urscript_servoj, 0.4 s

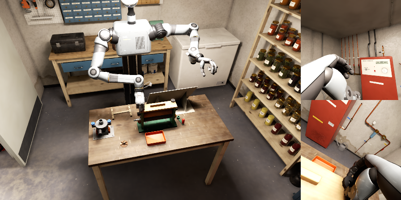R joints 35 31 -68 105 7 -85 86, 522 -24 247, 0 0 -100, 99 -17 0, 22, tips 15 27 123, 25 67 124, 6 63 123, -14 43 56. L joints -23 87 4 119 -19 -39 140, 589 420 552, 81 -13 -58, -52 -62 -59, 45, tips 17 -16 123, 26 -77 125, 6 -77 125, -13 -40 67. Torso joints 918. Base. Camera 1579 -203 1288, -73 17 -66, 22 98 1
servoj([0.6190, 0.5381, -1.1860, 1.8358, 0.1154, -1.4805, 1.5061]) # right
rq_move(198) # right
set_thumb([0.015, 0.027, 0.123]) # right
set_index([0.025, 0.067, 0.124]) # right
set_middle([0.006, 0.063, 0.123]) # right
set_ring([-0.014, 0.043, 0.056]) # right
servoj([-0.3959, 1.5124, 0.0668, 2.0801, -0.3238, -0.6808, 2.4483]) # left
rq_move(136) # left
set_thumb([0.017, -0.016, 0.123]) # left
set_index([0.026, -0.077, 0.125]) # left
set_middle([0.006, -0.077, 0.125]) # left
set_ring([-0.013, -0.040, 0.067]) # left
set_torso([0.918])
set_base([0.000, 0.000, 0.0000])

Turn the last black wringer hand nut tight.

servoj([0.6282, 0.4511, -1.1745, 1.7685, 0.0895, -1.6039, 1.6309]) # right
rq_move(237) # right
set_thumb([0.029, 0.073, 0.099]) # right
set_index([0.023, 0.043, 0.115]) # right
set_middle([0.006, 0.045, 0.114]) # right
set_ring([-0.013, 0.043, 0.056]) # right
servoj([-0.3871, 1.5152, 0.0588, 2.0714, -0.3207, -0.6750, 2.4512]) # left
set_thumb([0.018, -0.016, 0.123]) # left
set_base([0.000, 0.000, -0.0006])
